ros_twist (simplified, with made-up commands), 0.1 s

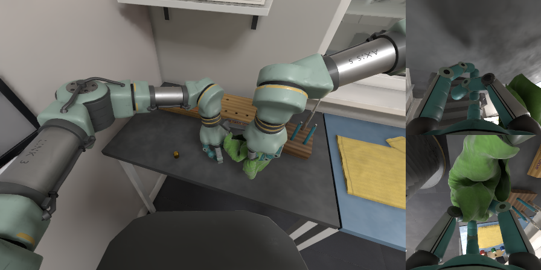R 395 -152 164, 16 -9 -98, 65 -74 17, 7, tips 0 19 126, 7 6 144, -7 1 143. L 470 -61 48, -20 -18 -96, 60 -80 3, 12, tips 0 -28 102, 5 -3 145, -8 -2 145. Base. Head -1 47. Camera 106 -2 565, 68 -1 -74, -1 -100 0

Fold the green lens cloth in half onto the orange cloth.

right_twist: {linear: {x: 0.029, y: -0.004, z: -0.045}, angular: {x: 0.00, y: 0.00, z: 0.00}}
right_gripper: {position: 0.005}
right_thumb: {thumb_x: 0.000, thumb_y: 0.003, thumb_z: -0.021}
right_index: {index_x: 0.000, index_y: 0.000, index_z: 0.000}
right_middle: {middle_x: 0.000, middle_y: 0.000, middle_z: 0.000}
left_twist: {linear: {x: 0.031, y: 0.009, z: 0.066}, angular: {x: 0.05, y: -0.11, z: 0.00}}
left_gripper: {position: 0.009}
left_thumb: {thumb_x: 0.000, thumb_y: 0.001, thumb_z: -0.009}
left_index: {index_x: 0.000, index_y: 0.000, index_z: 0.000}
left_middle: {middle_x: 0.000, middle_y: 0.000, middle_z: 0.000}
cmd_vel: {linear: {x: 0.000, y: 0.000}, angular: {z: 0.00}}
head: {pan: 0.00, tilt: 0.00}
